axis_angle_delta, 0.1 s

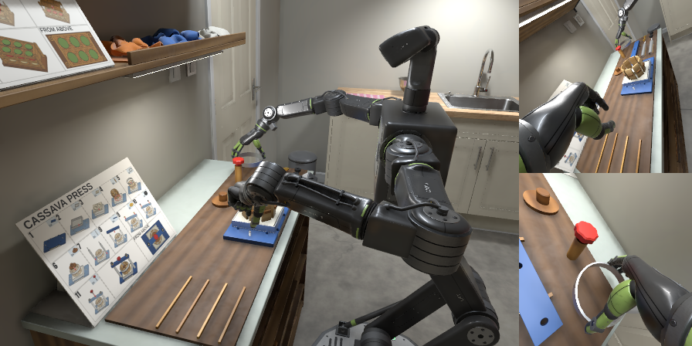R 628 -419 79, 1 0 -100, 87 50 1, 96, tips 17 -23 118, 22 113 121, 4 113 122, -13 110 120, -28 103 103. L 390 332 238, 15 -21 -97, -56 79 -25, 12, tips 15 -27 124, 15 -66 126, 7 -43 74, -10 -40 66, -21 -39 59. Base. Camera 161 1078 699, 25 -88 -40, -96 -27 0

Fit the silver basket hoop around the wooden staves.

right position: -0.5 1.1 4.8; rotation: 0.55 0.81 0.23 0.1; thumb: -0.2 3.3 0.7; index: -0.1 -2.4 0.6; middle: 0.0 -1.3 0.2; ring: 0.1 -0.5 0.1; little: 0.0 0.0 0.0
left position: 0.0 0.0 0.0; gripper: 1.3; thumb: 0.0 -0.1 0.0; index: 0.0 0.1 0.0; middle: 0.0 0.0 0.0; ring: 0.0 0.0 0.0; little: 0.0 0.0 0.0
base: 0.0 0.0 0.0
